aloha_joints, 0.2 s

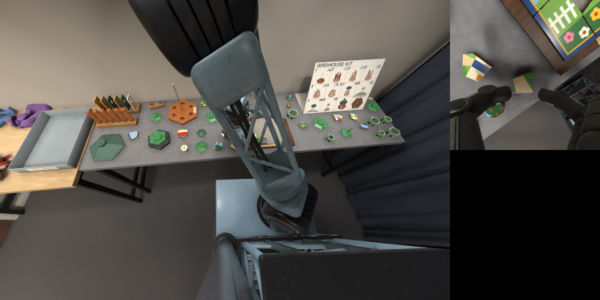R joints -60 31 -45 141 50 27 103, 434 129 45, -2 -3 -100, -65 -76 4, 43, tips 0 -34 158, 30 124 158, 0 32 160, -30 119 162. Torso joints 471. Base. Head -2 63. Camera 3 201 802, 45 -1 -89, -3 -100 0
[-1.042, 0.540, -0.782, 2.459, 0.872, 0.464, 1.794, 0.28, 0.000, -0.034, 0.158, 0.030, 0.124, 0.158, 0.000, 0.032, 0.160, -0.030, 0.119, 0.162, 0.471, 0.000, 0.000, 0.000, -0.030, 1.099]

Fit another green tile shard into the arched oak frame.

[-1.028, 0.544, -0.767, 2.460, 0.884, 0.457, 1.779, 0.28, 0.000, -0.034, 0.158, 0.030, 0.125, 0.157, 0.000, 0.032, 0.160, -0.030, 0.124, 0.156, 0.471, 0.000, 0.000, 0.000, -0.028, 1.099]
